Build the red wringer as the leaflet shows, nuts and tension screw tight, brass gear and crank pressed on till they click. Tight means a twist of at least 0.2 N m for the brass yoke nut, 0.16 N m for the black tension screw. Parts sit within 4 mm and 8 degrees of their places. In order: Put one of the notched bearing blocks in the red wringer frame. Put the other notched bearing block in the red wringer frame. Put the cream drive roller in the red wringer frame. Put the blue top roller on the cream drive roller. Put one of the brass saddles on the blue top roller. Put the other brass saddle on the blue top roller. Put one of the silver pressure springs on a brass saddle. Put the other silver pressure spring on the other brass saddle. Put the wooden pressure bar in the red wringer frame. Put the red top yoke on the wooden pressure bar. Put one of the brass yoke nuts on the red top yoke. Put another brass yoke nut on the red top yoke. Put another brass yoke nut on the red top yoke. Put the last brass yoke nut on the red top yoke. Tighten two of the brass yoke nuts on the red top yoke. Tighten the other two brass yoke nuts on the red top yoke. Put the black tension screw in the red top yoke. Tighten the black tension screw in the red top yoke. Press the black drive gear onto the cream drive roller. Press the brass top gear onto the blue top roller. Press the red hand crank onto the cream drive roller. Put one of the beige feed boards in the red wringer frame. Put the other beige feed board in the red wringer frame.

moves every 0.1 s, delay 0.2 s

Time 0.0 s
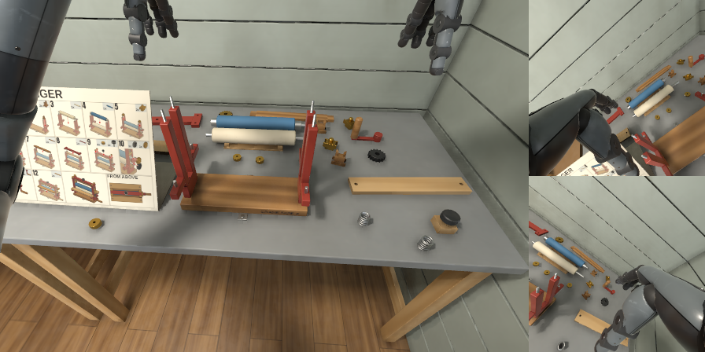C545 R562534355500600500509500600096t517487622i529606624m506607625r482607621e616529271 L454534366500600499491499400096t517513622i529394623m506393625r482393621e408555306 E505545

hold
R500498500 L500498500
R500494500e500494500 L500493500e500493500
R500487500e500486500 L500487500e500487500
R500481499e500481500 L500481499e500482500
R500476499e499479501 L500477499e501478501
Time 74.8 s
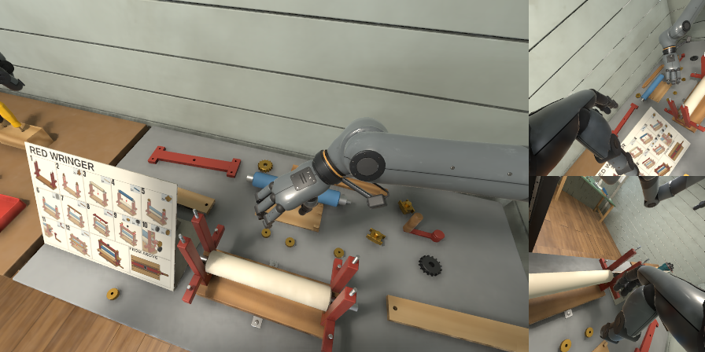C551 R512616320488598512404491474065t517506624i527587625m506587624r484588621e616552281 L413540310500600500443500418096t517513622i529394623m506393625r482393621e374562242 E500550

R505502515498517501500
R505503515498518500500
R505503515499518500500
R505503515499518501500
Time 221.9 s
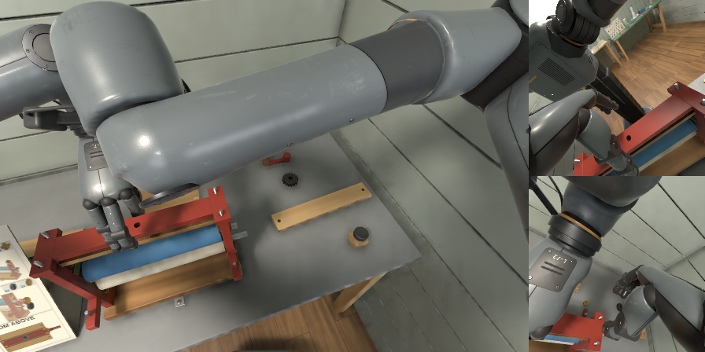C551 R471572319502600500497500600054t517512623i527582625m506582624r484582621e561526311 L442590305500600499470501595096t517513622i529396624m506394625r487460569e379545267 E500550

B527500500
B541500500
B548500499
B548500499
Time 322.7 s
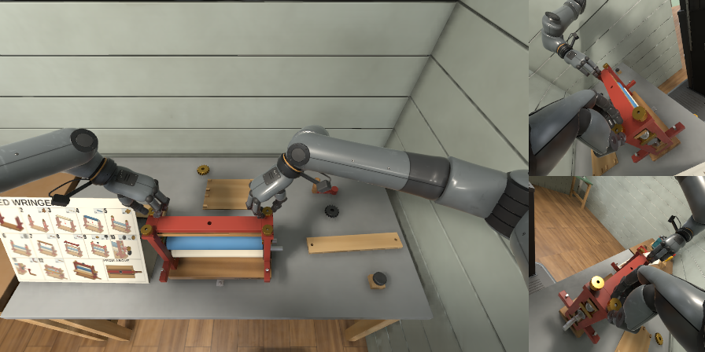C551 R502640337502600500402502479016t516530623i525564624m506562623r487542557e596573296 L427640336500600500401500512015t517467622i525436624m506434624r486457557e378555266 E500550

R499500498501548501500e505537471 L501500499500546501500e520510530
R499500498501549500500 L501501499500548501500
R498501498501551500500 L501501499500549501500t502479492i500505499m500509496
R498501499502551500500 L501501498500549501500
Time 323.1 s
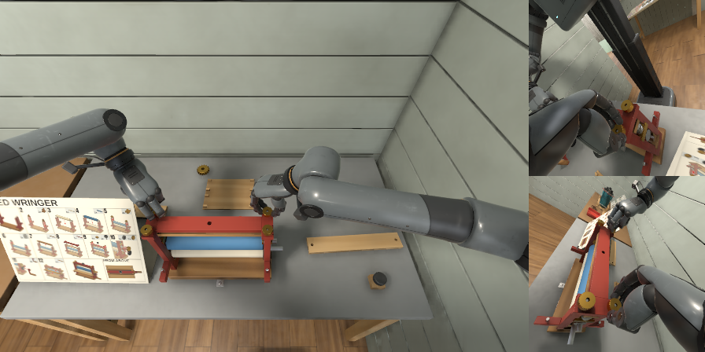C551 R503640337501600499413501549016t517530623i525564625m506562623r486543556e603583284 L427640336501600500432500573015t517468622i525437623m506435624r486457557e386562279 E500550

R498500499502551500500t504520493m500496498 L502501498500541501500e513501515
R498500500501551499500 L502501498499530501500t501480493
R498500501501551499500e451527500 L501501498499518501500
R498500501501551499500 L501501497
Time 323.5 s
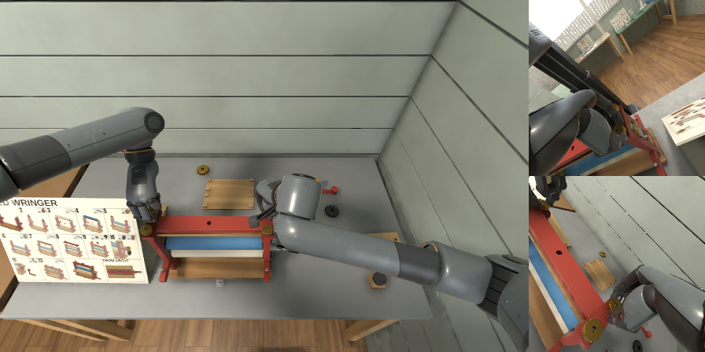C551 R502640337499600499471501596016t517530623i525564625m506562623r486543556e592601276 L427640337501600500494500600015t519468622i525437624m506436624r486457557e393564287 E500550

R499500501501543499500t505522493i499490497 Lt500479492m500508497
R499500501501531499500e465508503
R499500501500518499500 Lm500507497
R499500501500507499500
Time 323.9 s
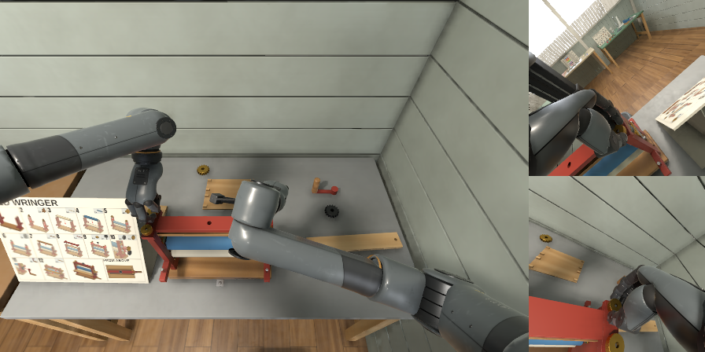C551 R502641337499600499547501589017t516529623i525563624m506562623r486543556e569612276 L427640337500600499510500599015t519468622i525437624m506436624r486457557e395564289 E500550

hold
hold
Rt503513496i499494498m500497499 Lt500487496i500503499m500504498
R500499502t501502500i500499500m500499500 L501501497500500500500t500498500i500501500m500501500
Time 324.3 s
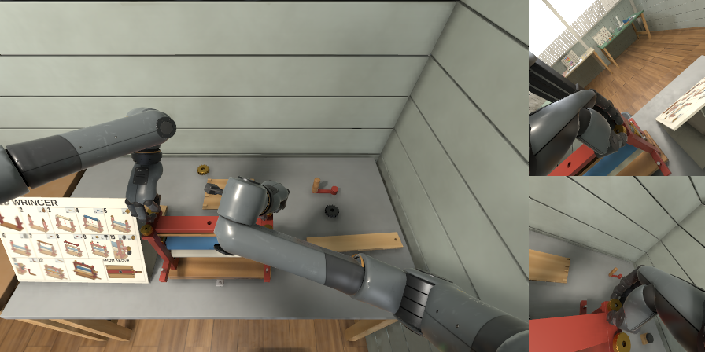C551 R502640337500600499556500583017t516530623i525563625m506562623r486543556e567612276 L427640337500600499510501599016t519468622i525437624m506436624r486457557e394564289 E500550

Rt500499500i500501500m500501500 Lt500501500i500499500m500499500
Rt500499500i500502500m500502500 Lt500501500i500498500m500498500
Rt500499500i500502500m500503500 L500501498t499500499i500497500m500497500
Rt501499500i500503500m500503500 Lt499500499i500497500m500497500
Rt501494500i501507500m500507501r500499503 Lt498504500i501494501m500494501r500501503
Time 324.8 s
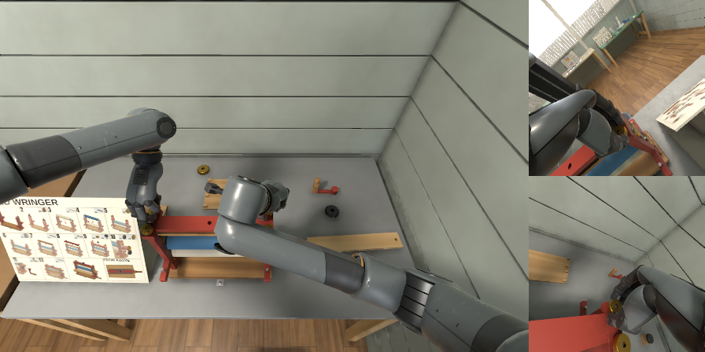C551 R502640338500600499556500583022t515526623i525565625m506564623r486543556e567612276 L427639337500600499511501599022t520473623i525435624m506434624r486457557e394564289 E500550

Rt502493500r500499505 Lt497506501r500501505
Rm500505501r500500506 Lt497507501i500495501r500501505
Rt501498500m500503501r500499505 Lm500495500r500501505
Rt500501500r500499505 Lt499501500i500498500m500494501r500501505
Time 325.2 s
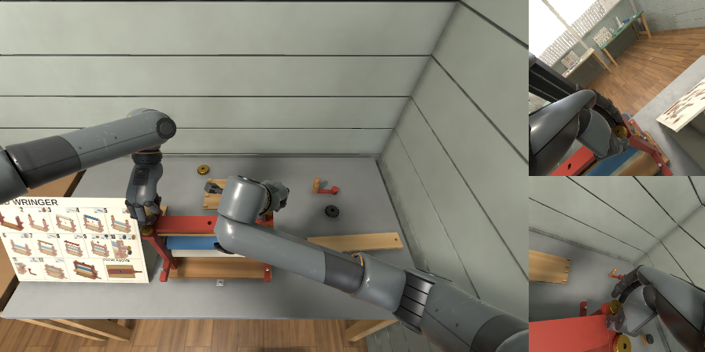C551 R502640338500600500556500583034t517520624i526572625m506570624r487542561e567612276 L427640337500600499510501599031t517478623i526429625m506431624r487458561e394564289 E500550

Lm500494501r500501504
R500499499r500499503 L500500499t500499500m500493501r500501503
R500497499 L500498499
R500496499500496500500 L499496499501496500500m500494501
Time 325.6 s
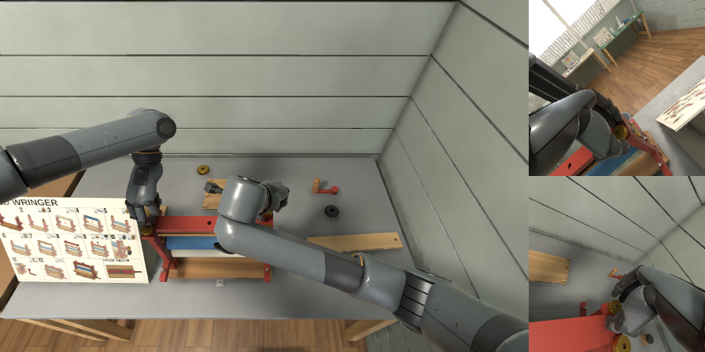C551 R502640338500600500556500583035t517521624i526572625m506572625r487541565e567612276 L427639337500600499510501599034t516479623i526428625m506430624r487459566e394564289 E500550

R499497499500486500500 L499497500501486500500m500496501
R500499499500474500500 L499499500500475500500m500501500
R501500500500462501500e543486500 L500500499500463500500m500503500
R501500500500453501500 L500500499500454500500
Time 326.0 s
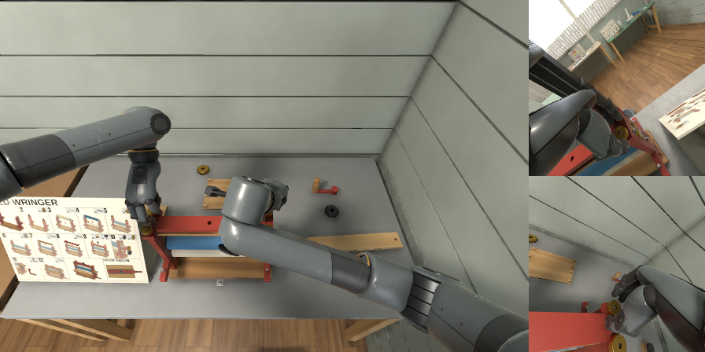C551 R502639338501600500537500593035t517521624i526572625m506572625r487540566e573610277 L427639337500600499490501599037t517479623i526428625m506423625r487460567e393564287 E500550

R501500499499449500500 L500500498500451500500m500502500e482492479
R500500498499449500500 L499499498501451500500m500501500
R500499499500450501500 L499499498501451499500
R500499499500449502500 L500499499501451499500
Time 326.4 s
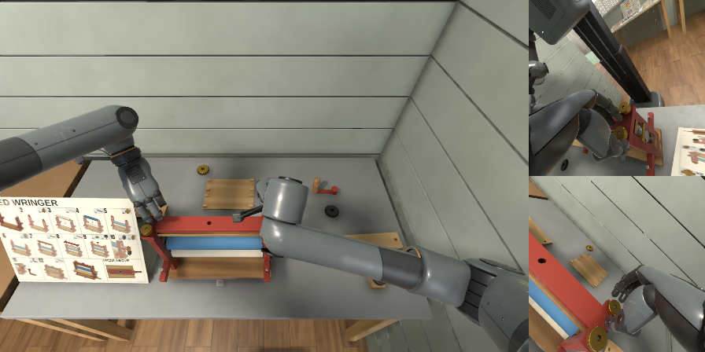C551 R502640337501600499473501596035t517521624i526572625m506572625r487540566e588603277 L427639336499600500433500574036t517479623i526428625m506427625r487460567e387562281 E500550

R501499500499449502500 L500500499500451499500e482480467
R502499501499451501500 L501500499500452499500
R501498502499453501500 L501500499501454499500
R501498501499455501500 L501500499501457499500
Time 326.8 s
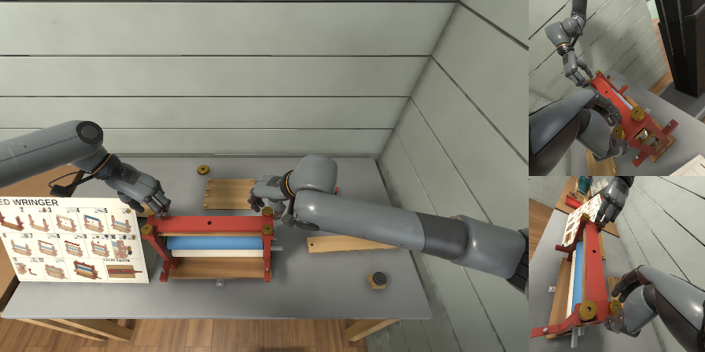C551 R502640337501600500409501542035t517521624i526572625m506572625r487540566e602583285 L427639335499600499400499500036t517479623i526428625m506427625r487460567e377553264 E500550

R500498501499462501500 L500499499501464499500
R499499500499469501500 L501499499501471500500
R499499500499472500500 L502500500501474500500
R500499500500473500500 L502500500501475500500
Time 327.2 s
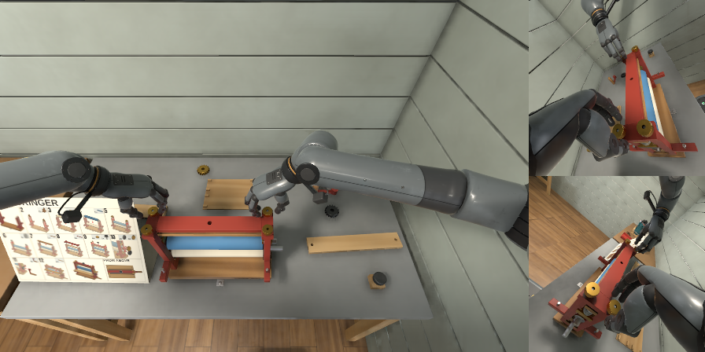C551 R502639337500600500400500490035t517521624i526572625m506572625r487540566e600575293 L428639335500600499413499451036t517479623i526428625m506427625r487460567e375547256 E500550

R500499500500474500500 L502500499501475499500
R500500500499475500500 L504500498501476499500e496511484
R499500500499475500500 L503500499501476500500e496522483
R499500501500470500500 L501501499500471500500
